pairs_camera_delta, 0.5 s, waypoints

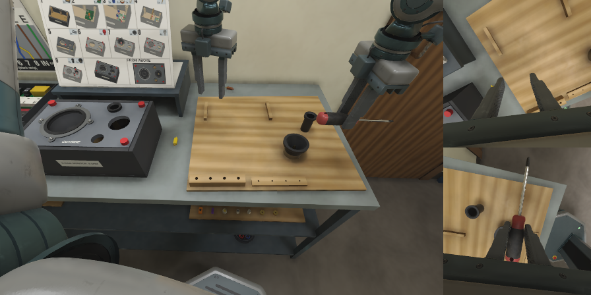R 316 -73 504, 0 64 77, 3 77 -64, 30. L -31 -169 588, 0 64 77, 94 26 -22, 54. Base. Camera 1323, 0 -64 -77

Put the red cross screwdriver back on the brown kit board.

R: position x=-2 y=-1 z=+0 rotation rx=-0.1 ry=+0.2 rz=-0.2 grip=-10 | L: position x=-2 y=+0 z=+1 rotation rx=+0.0 ry=+0.1 rz=-0.1 | base forward=+11 left=-37 turn_left=-2.2
